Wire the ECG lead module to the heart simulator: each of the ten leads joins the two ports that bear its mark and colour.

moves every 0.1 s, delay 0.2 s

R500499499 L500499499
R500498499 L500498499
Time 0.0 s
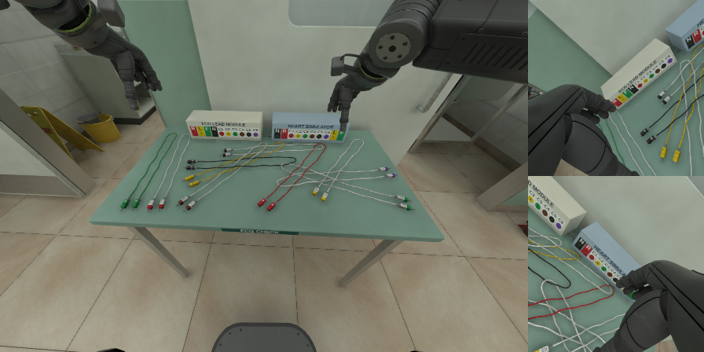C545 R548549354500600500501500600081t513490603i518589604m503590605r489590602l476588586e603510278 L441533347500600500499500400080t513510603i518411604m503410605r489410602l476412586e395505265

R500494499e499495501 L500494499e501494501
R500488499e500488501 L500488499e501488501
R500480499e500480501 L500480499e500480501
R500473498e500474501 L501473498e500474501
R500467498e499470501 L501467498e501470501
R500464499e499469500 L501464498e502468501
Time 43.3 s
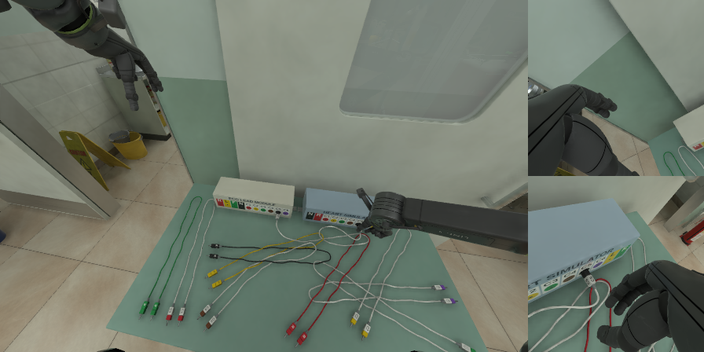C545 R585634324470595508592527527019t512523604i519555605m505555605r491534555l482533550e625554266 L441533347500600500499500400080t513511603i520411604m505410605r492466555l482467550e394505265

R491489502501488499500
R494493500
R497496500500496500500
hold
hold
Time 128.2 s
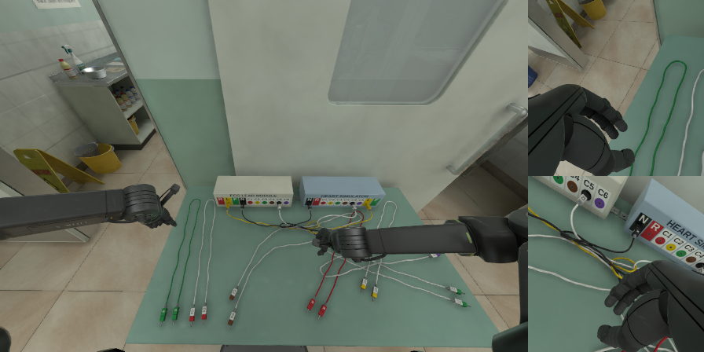C545 R550649313482596480514522596019t512523604i520555605m505555605r492534555l482532550e616563279 L426628327530595500583474451019t512477604i520445605m505445606r492466555l482467550e381547270

R498501476504475503500e513506475
R498500476504475503500e512505475
R497500476505475503500e511506475
R497500475505475503500e510503477
R497501474506475503500e509503477
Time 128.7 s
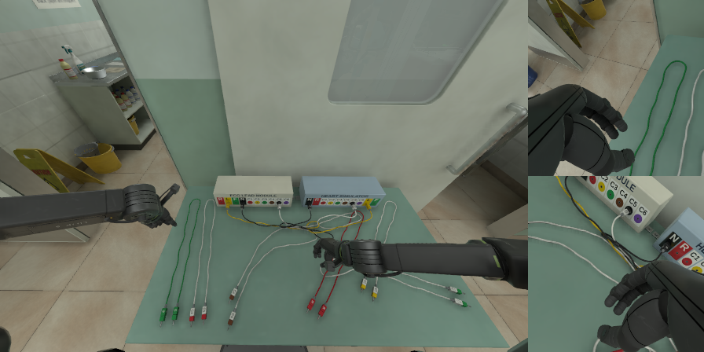C545 R548649303486597480476517596019t512523604i520555605m505555606r492534555l482532550e623566268 L426628327530595500583474451019t512477604i520445605m505445606r492466555l482467550e381547271

R497501474506475503500e508503478
R497501474506476503500e507503479
R497501474506476503500e506501482
R497501473507476503500e505501482
R496504473507477503500e503503485
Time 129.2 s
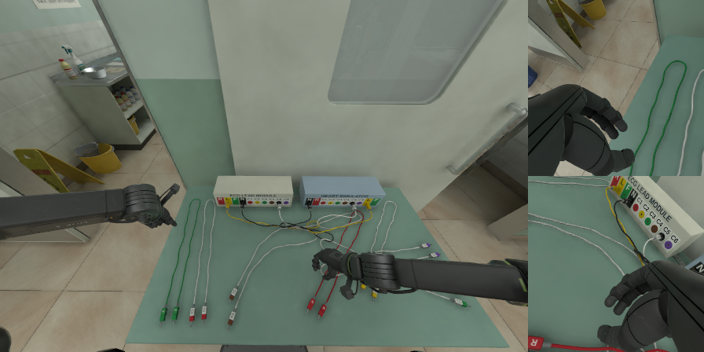C545 R547650294489598483449509585019t512523604i520555605m505555605r492534555l482532550e625567261 L426628327530595500583474451019t512477604i520445605m505445606r492466555l482467550e381547271

R496509475506480502500e502506488
R495515478504484502500e500511491
R495519482503489501500e498515494
R495518487e497516495
R497515491e497514496
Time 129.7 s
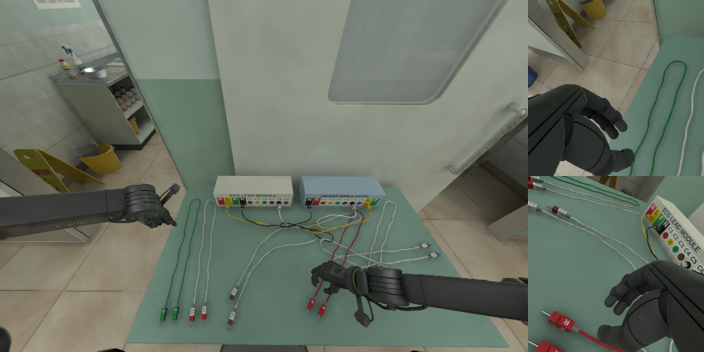C545 R545654285490599488426501568019t512523604i520555605m505555605r492534555l482532550e627570255 L426628328530595500583474451019t512477604i520445605m505445606r492466555l482467550e381547271

R498510495e498510497
hold
hold
hold
hold
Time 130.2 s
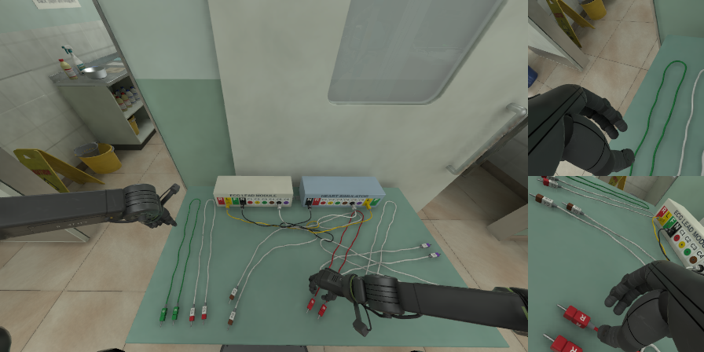C545 R545658283490599488425500566019t512523604i520555605m505555605r492534555l482532550e626573253 L426628328530595500583474451019t512477604i520445605m505445606r492466555l482467550e381547271

hold
hold
R499499499
hold
R498500499
R499500499
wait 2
R498503497500499500500
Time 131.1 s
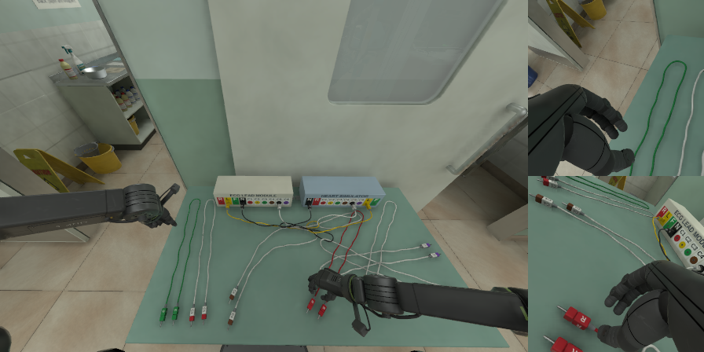C545 R544658283490599488425500566019t512523604i520555605m505555605r492534555l482532550e626574254 L426628328530595500583474451019t512477604i520445605m505445606r492466555l482467550e381547271

R495506493500498501500
R491513489501497501500
R488519486501497501500
R490522487
R494522490
R497517494
